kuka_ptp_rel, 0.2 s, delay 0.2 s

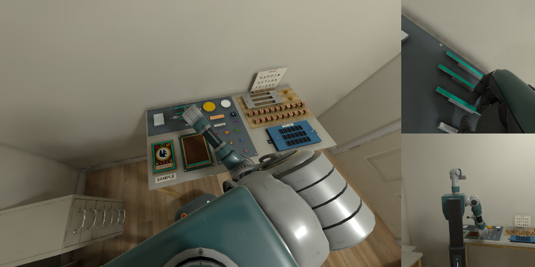R joints 9 13 -12 100 -8 -70 34, 554 -190 19, 8 -3 -100, 94 -32 8, 9, tips 17 30 106, 18 64 108, 6 44 74, -10 41 65, -22 39 59. Torso joints 787. Base. Head -28 60. Camera 112 -34 667, 43 -23 -87, -46 -89 0

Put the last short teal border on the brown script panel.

PTP_REL {A1 0.06, A2 -0.08, A3 -0.01, A4 -0.90, A5 -0.11, A6 0.83, A7 0.12}
